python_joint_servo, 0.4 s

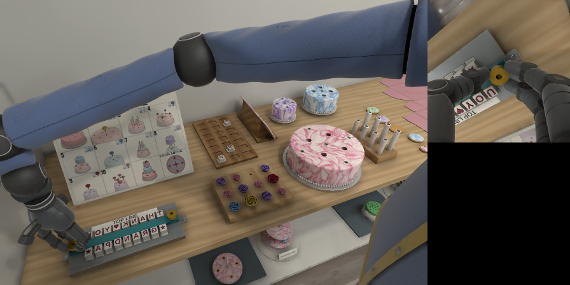R joints 77 0 -92 67 -83 -12 139, 797 190 908, 0 0 -100, 95 30 0, 19, tips 0 -24 177, 15 17 177, -15 18 178. Torso joints 851. Camera 244 271 1563, 46 -62 -64, -82 -57 -3
arm.servo_j([1.339, -0.008, -1.603, 1.163, -1.451, -0.210, 2.432])
arm.gripper.move(0.019)
arm.move_thumb(0.000, -0.024, 0.177)
arm.move_index(0.015, 0.017, 0.177)
arm.move_middle(-0.015, 0.018, 0.178)
torso.move(0.851)

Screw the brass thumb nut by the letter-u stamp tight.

arm.servo_j([1.374, -0.012, -1.663, 1.170, -1.413, -0.152, 2.028])
arm.gripper.move(0.032)
arm.move_thumb(0.000, -0.031, 0.176)
arm.move_index(0.015, 0.025, 0.177)
arm.move_middle(-0.015, 0.027, 0.178)
